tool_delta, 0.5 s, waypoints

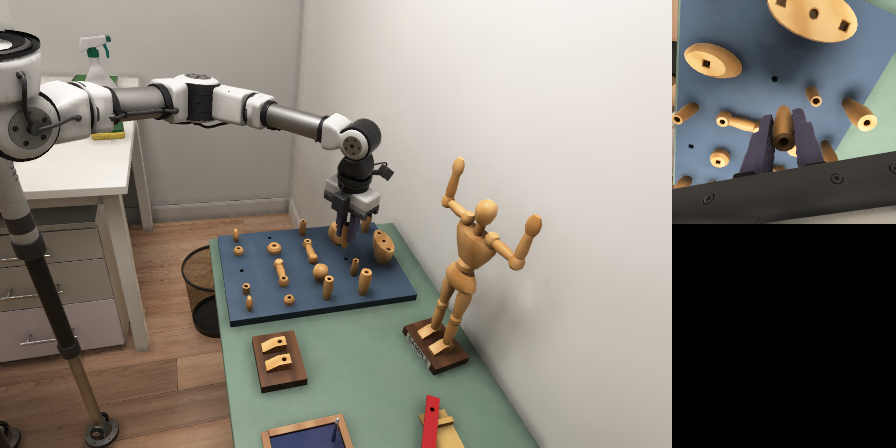R 89 587 786, 1 100 0, 75 0 -66, 19. Base. Camera 1457, 7 58 81, 99 -11 0

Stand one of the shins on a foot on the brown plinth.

R345545479500499432481
